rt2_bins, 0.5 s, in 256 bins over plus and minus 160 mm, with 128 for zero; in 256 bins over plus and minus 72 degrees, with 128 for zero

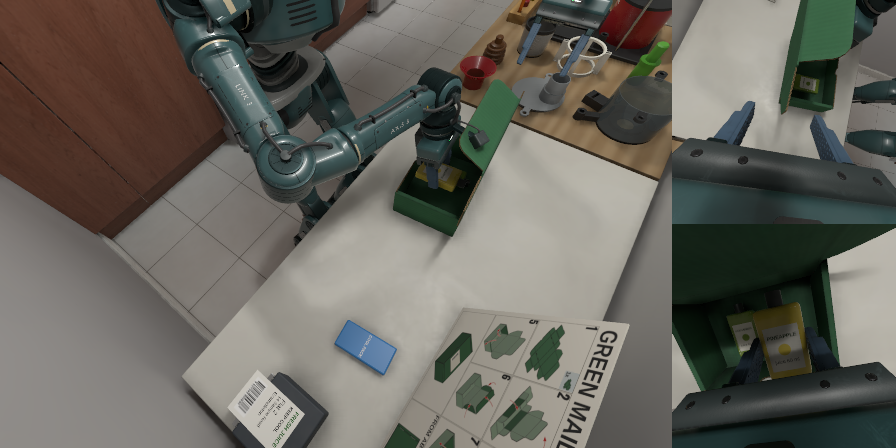R 468 -53 112, 21 2 -98, 9 -100 0, 54. L 536 199 251, 4 -60 -80, -100 -9 2, 74. Base. Camera 599 -526 710, -35 35 -87, 79 61 -8

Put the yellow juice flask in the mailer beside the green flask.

0 130 132 64 128 128 128 145 128 128 128 128 128 128 83 128 128 128
